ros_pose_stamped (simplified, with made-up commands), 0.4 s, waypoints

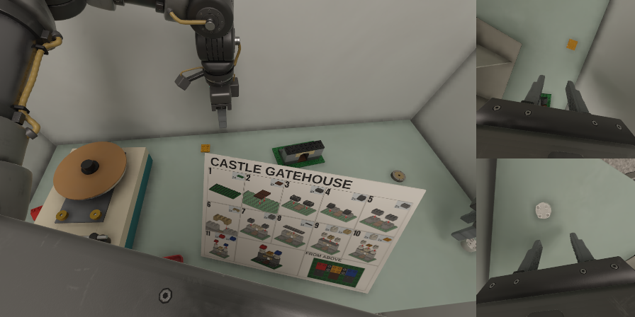R 423 -507 66, 0 0 -100, -82 57 0, 55. L 539 160 194, 0 0 -100, 94 33 0, 42. Base. Camera 120 16 626, 56 13 -82, 23 -97 0
right_pose: {position: {x: 0.4228, y: -0.5070, z: 0.0660}, orientation: {x: -0.461, y: 0.887, z: 0.001, w: 0.002}}
right_gripper: {position: 0.0553}
left_pose: {position: {x: 0.5392, y: 0.1597, z: 0.1945}, orientation: {x: -0.579, y: -0.815, z: 0.001, w: 0.001}}
left_gripper: {position: 0.0423}
base: {forward: 0.0000, left: 0.0000, turn_left: 0.000}

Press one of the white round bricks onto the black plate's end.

right_pose: {position: {x: 0.4027, y: -0.5557, z: 0.0480}, orientation: {x: -0.407, y: 0.913, z: 0.001, w: 0.002}}
left_pose: {position: {x: 0.5393, y: 0.1596, z: 0.1945}, orientation: {x: -0.579, y: -0.815, z: 0.001, w: 0.001}}
